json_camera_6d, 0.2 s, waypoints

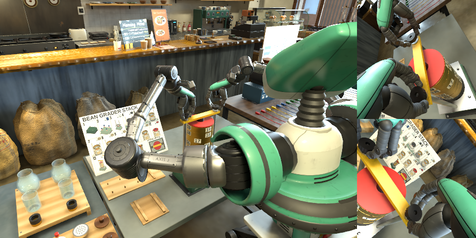R 167 -56 1050, -1 89 45, -85 -24 46, 25, tips 12 27 124, 23 67 125, 6 66 124, -9 40 61, -20 39 55. L 29 -16 965, -4 89 46, -66 32 -68, 25, tips 19 -26 124, 23 -65 125, 6 -67 125, -10 -40 61, -21 -40 55. Base. Camera 790, 1 -89 -45
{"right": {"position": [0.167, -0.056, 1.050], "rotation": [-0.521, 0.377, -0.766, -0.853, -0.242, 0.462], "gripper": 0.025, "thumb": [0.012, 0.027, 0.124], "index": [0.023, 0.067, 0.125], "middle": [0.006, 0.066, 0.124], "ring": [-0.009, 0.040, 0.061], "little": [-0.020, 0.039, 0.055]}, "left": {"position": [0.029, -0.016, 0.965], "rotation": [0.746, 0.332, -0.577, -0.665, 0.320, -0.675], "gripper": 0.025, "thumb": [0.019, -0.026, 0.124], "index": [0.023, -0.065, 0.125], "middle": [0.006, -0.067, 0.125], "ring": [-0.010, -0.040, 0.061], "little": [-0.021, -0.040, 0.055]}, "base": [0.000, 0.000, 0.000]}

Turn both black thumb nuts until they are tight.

{"right": {"position": [0.163, -0.057, 1.049], "rotation": [-0.874, 0.205, -0.440, -0.486, -0.397, 0.779], "gripper": 0.010, "thumb": [0.014, 0.032, 0.123], "index": [0.023, 0.065, 0.125], "middle": [0.006, 0.064, 0.123], "ring": [-0.010, 0.040, 0.061], "little": [-0.020, 0.039, 0.055]}, "left": {"position": [0.029, -0.016, 0.967], "rotation": [0.312, 0.447, -0.838, -0.949, 0.120, -0.290], "gripper": 0.010, "thumb": [0.016, -0.032, 0.123], "index": [0.023, -0.063, 0.125], "middle": [0.006, -0.065, 0.124], "ring": [-0.010, -0.040, 0.060], "little": [-0.020, -0.041, 0.054]}, "base": [0.000, 0.000, 0.000]}
